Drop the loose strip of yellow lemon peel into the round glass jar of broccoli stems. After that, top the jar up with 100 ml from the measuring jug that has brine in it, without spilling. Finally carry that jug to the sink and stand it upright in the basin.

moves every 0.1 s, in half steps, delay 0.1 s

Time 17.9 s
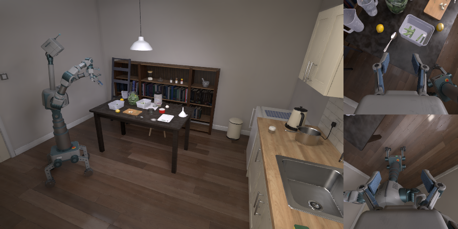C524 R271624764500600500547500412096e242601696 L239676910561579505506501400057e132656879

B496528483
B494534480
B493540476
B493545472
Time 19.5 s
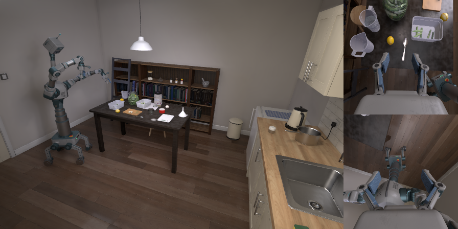C524 R226624804500600500508500400096e176601750 L255676950558579479466500406057e145656961

B491566459
B491563461
B491560463
B492556466
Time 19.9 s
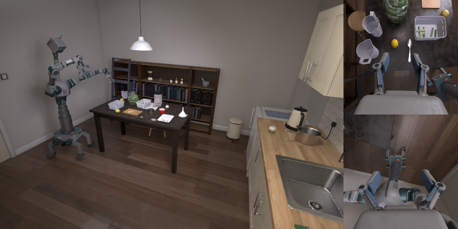C524 R217624819500600500496500400096e160601771 L263677961555579472455500411057e156656985

B493551469
B493546472
B493540475
B494534479
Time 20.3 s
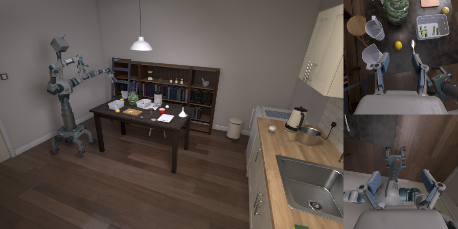C524 R211624831500600500487500401096e149601789 L271677968552579467447500415057e166656999

B496527483
B497521487
B498514491
B499507495
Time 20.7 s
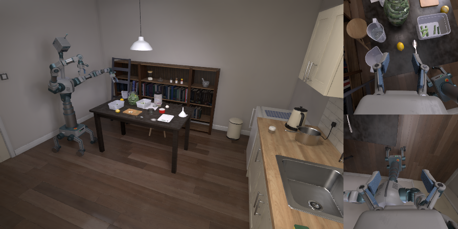C524 R209624837500600500482500402096e144601799 L275677971551579465443500418057e173656999

B500504497
B501508493
B504517485
B506527476
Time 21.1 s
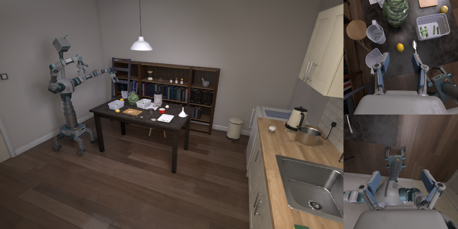C524 R208624836500600500480500402096e143601802 L276676969550579464441501419057e175656999

B508536469
B510544462
B512550456
B513554450
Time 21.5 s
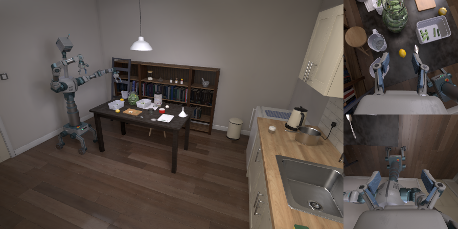C524 R209624842500600500470500405096e142600814 L291676967546579459433501425057e192656999

B515558447
B516562443
B517565440
B518566439
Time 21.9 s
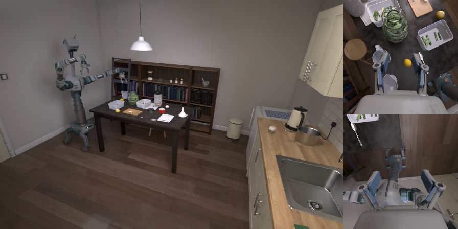C524 R213624851500600500455500411096e141601832 L314676960539579452422500437057e224656999

B518568439
B517567439
B517565441
B516562444
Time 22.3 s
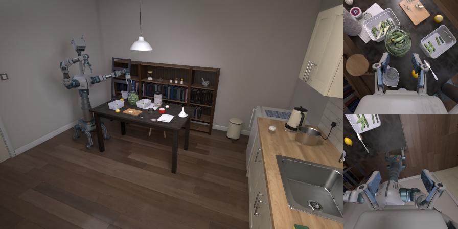C524 R219624859500600500439500421096e144601853 L338677948529579446412500453057e261656999

B515559446
B513552452
B512547457
B510540464
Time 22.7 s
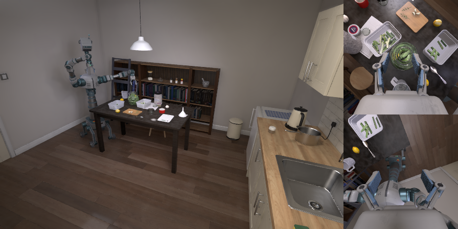C524 R224624865500600500428500431096e149601871 L356677934520579442406500467057e294656999

B508533470
B505524478
B503516486
B501507493
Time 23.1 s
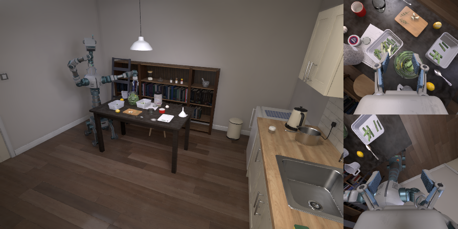C524 R228624868500600500422500437096e153601882 L364677926515579440403500475057e315655999

hold
hold
hold
hold
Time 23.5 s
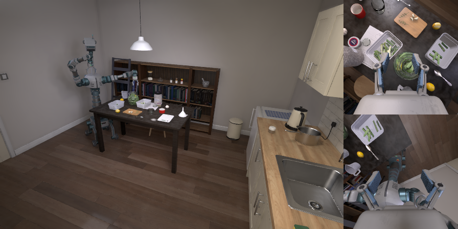C524 R226624867500600500422500438096e153601882 L363676924515579440403501476057e315655999

hold
hold
hold
hold
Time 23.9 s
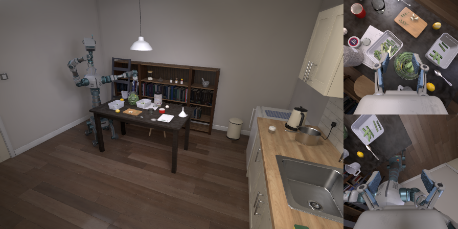C524 R227624867500600500422500438096e154601882 L364676925515579440403500476057e315656999

hold
L495502510500504500500
L496510522498508500463
L497522540498514500500
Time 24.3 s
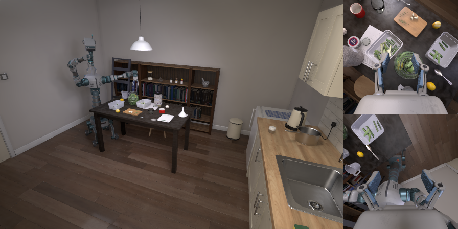C524 R227624867500600500422500438096e154601882 L364677926514578440403500477057e315656999

L496534556498518500500
L495546572496524502500
L494554584496530502500
L495554588494530502500
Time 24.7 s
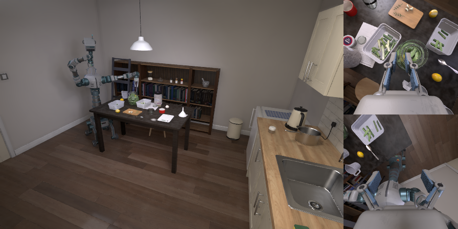C524 R227624867500600500422500438096e154601882 L364686939504577436400499493020e313663999

L495554588494530502500
L493556588496530502500
L493556588496532502500
L495556588496532502500
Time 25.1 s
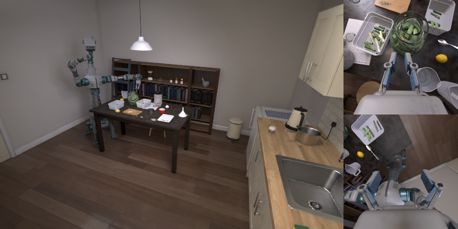C524 R227624867500600500422500438096e154601882 L363699958489574434401498515020e308671999

L495556586496530502500
L494556578498528502500
L491558564498526502500
L489564539498520500500
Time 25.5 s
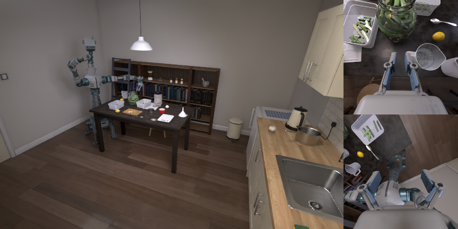C524 R227624867500600500422500438096e154601882 L363712976473571435407497536020e306674999

L487566515498512500500
L486562497500506500500
L485552485
L487536485
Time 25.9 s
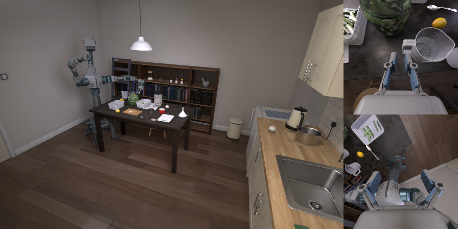C524 R227624867500600500422500438096e154601882 L361727979467570437410497544020e306675999

L493520491
L496508496
L496500498
hold
